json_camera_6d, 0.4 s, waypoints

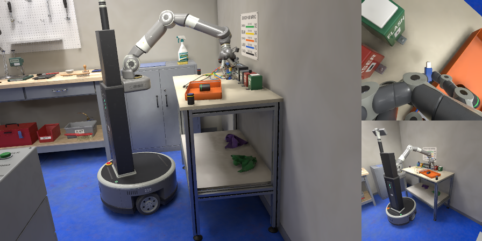R 315 -285 1930, 13 98 -14, -83 3 -55, 7, tips 0 0 166, 30 -53 61, 0 30 182, -30 -54 60. Base. Camera 1274, -8 -95 -30
{"arm": {"position": [0.315, -0.285, 1.930], "rotation": [0.536, -0.186, -0.824, -0.835, 0.029, -0.550], "gripper": 0.007, "thumb": [0.000, 0.000, 0.166], "index": [0.030, -0.053, 0.061], "middle": [0.000, 0.030, 0.182], "ring": [-0.030, -0.054, 0.060]}, "base": [0.000, 0.000, 0.000]}

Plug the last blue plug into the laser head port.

{"arm": {"position": [0.347, -0.236, 1.943], "rotation": [0.532, -0.228, -0.815, -0.844, -0.062, -0.533], "gripper": 0.000, "thumb": [0.000, 0.009, 0.159], "index": [0.030, -0.052, 0.061], "middle": [0.000, 0.007, 0.175], "ring": [-0.030, -0.053, 0.060]}, "base": [0.000, 0.000, 0.000]}
